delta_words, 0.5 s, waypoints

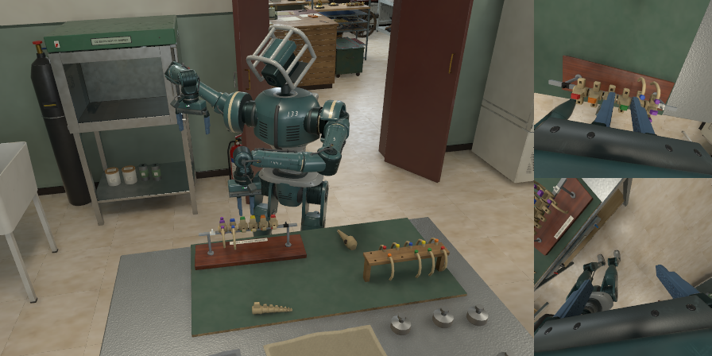R -316 665 1608, 0 100 0, -93 0 36, 110. L -103 844 1273, 0 100 -5, -99 0 -14, 28. Base. Camera 1079, -2 49 87, 100 3 0

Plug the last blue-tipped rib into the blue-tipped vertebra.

R right 0 L right 194 down 23 near 26 tipaway 1 ccw 1 B500500500
